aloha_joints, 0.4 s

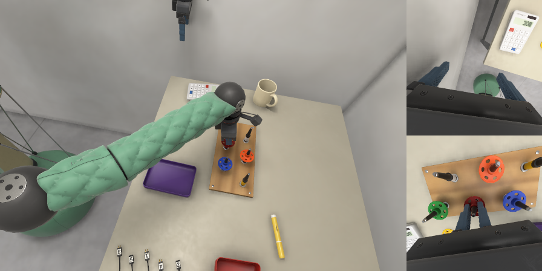R joints 87 12 -90 58 -99 81 -134, 1026 9 71, 17 0 -99, 0 -100 0, 17. L joints 129 -17 137 95 50 61 129, 811 437 201, 0 0 -100, 0 -100 0, 110. Torso joints 627. Camera 919 -429 728, 2 56 -83, 99 8 8
[2.255, -0.298, 2.388, 1.652, 0.871, 1.059, 2.254, 1.00, 1.526, 0.215, -1.572, 1.009, -1.725, 1.414, -2.336, 0.16, 0.627]

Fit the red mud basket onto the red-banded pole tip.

[2.252, -0.297, 2.387, 1.645, 0.869, 1.063, 2.259, 1.00, 1.509, 0.207, -1.577, 0.989, -1.727, 1.402, -2.346, 0.00, 0.626]
